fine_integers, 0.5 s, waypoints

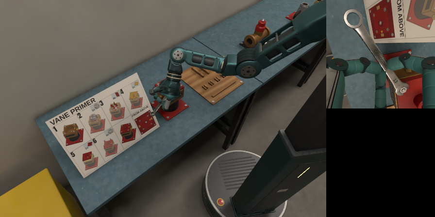R 191 510 154, 7 28 -96, 99 -13 3, 7, tips 0 -8 135, 18 10 137, -7 4 136. Base. Camera -459 581 950, 62 -7 -78, -13 -99 -2
19094,51015,15374,-22133,-19599,-3541,736,0,-776,13542,1787,1032,13711,-653,377,13599,0,0,0

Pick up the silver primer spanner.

20664,53024,15343,-25506,-15582,-4264,43,0,-652,13504,1188,732,13340,-260,181,13327,4,0,0
